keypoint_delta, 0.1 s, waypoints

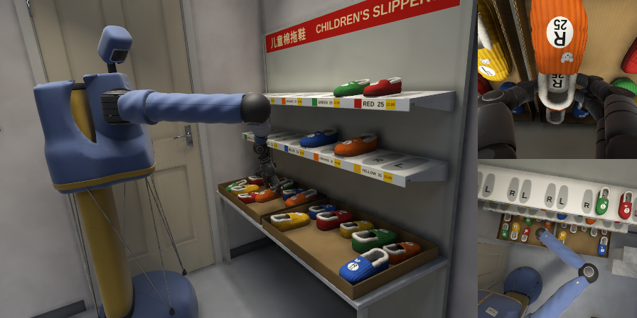R 145 592 1511, 25 96 10, -38 0 93, 54, tips 0 -39 176, 15 38 178, -15 37 178. Base. Camera 729, -2 26 97, 100 9 0

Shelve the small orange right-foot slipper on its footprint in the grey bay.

R501418496498499513510499487t500518496i500485497m500486497 B500500500
